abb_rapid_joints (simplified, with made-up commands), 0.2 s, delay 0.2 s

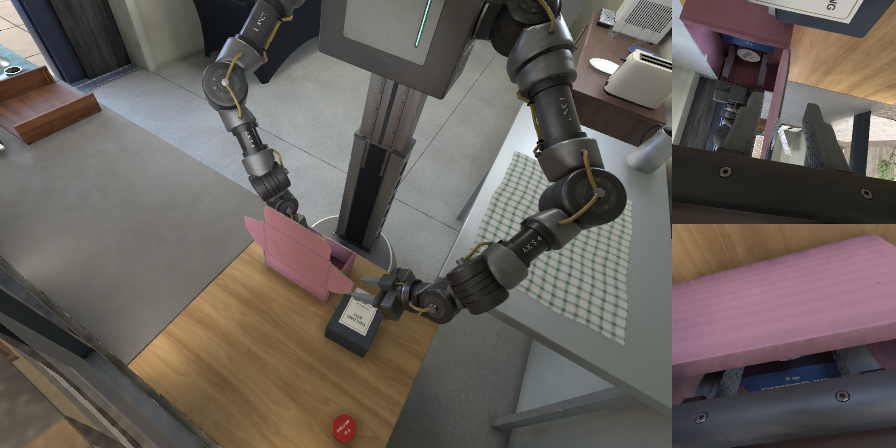R joints 59 5 -122 67 -34 -11 64, 434 -32 21, 1 24 -97, -100 4 0, 68. L joints 59 42 -89 72 -44 29 27, 523 219 194, -4 -74 -67, 100 -4 -1, 37. Torso joints 941. Base. Camera 901 270 895, -57 -23 -79, -50 86 11
T_ROB_R: MoveAbsJ [58.6,5.2,-121.8,67.5,-33.8,-11.2,63.7], v10, fine, tool0;
T_ROB_R: g_MoveTo 67.8;
T_ROB_L: MoveAbsJ [58.9,42.2,-88.6,72.4,-44.1,28.5,26.9], v10, fine, tool0;
T_ROB_L: g_MoveTo 36.7;
Set_torso [941.2];
Set_base [0.0,0.0,0.0];

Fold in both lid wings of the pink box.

T_ROB_R: MoveAbsJ [62.6,7.9,-119.4,76.4,-38.0,-14.2,67.6], v200, fine, tool0;
Set_base [-0.1,0.0,0.0];
